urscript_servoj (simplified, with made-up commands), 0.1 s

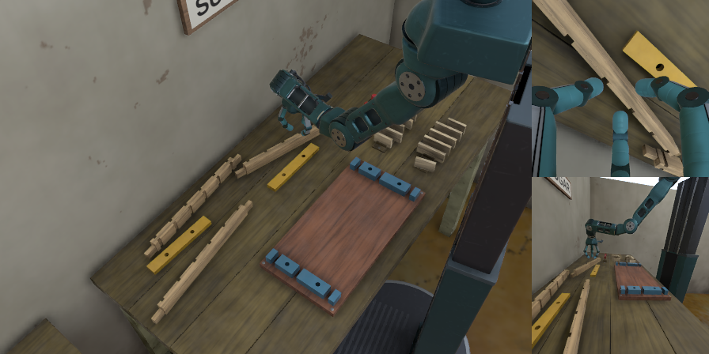R joints 23 28 68 -38 -82 -108, 491 -246 88, -1 0 -100, 7 100 -1, 40, tips 0 -30 152, 24 14 151, -24 14 151. Torso joints 842. Base. Camera -52 809 1260, 35 -54 -77, -88 -47 -7
servoj([0.3957, 0.4811, 1.1797, -0.6695, -1.4396, -1.8861])
rq_move(185)
set_thumb([0.000, -0.030, 0.152])
set_index([0.024, 0.014, 0.151])
set_middle([-0.024, 0.014, 0.151])
set_torso([0.842])
set_base([0.000, 0.000, 0.0000])

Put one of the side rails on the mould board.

servoj([0.3680, 0.5156, 1.0599, -0.6586, -1.3275, -1.8845])
rq_move(176)
set_thumb([0.000, -0.032, 0.152])
set_index([0.027, 0.016, 0.152])
set_middle([-0.027, 0.016, 0.152])
set_base([0.000, 0.000, 0.0006])
